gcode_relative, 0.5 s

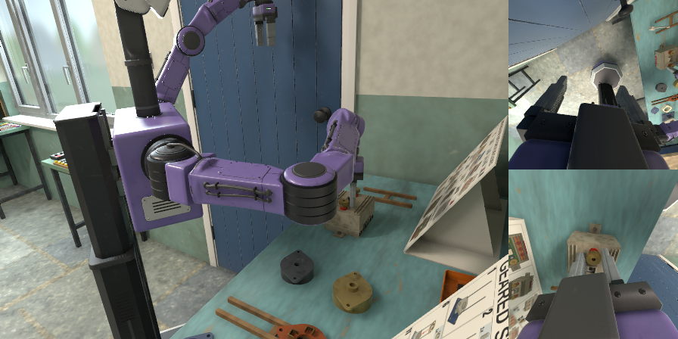R 507 -213 95, 0 0 -100, -80 60 0, 32. L 509 300 503, 0 0 -100, 0 -100 0, 94. Base. Camera 25 -925 543, 29 88 -37, 94 -34 -8

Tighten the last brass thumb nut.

T1 G91 G1 X0.0 Y0.4 Z-0.6 A-0.3 B0.1 C-34.8 S0.1
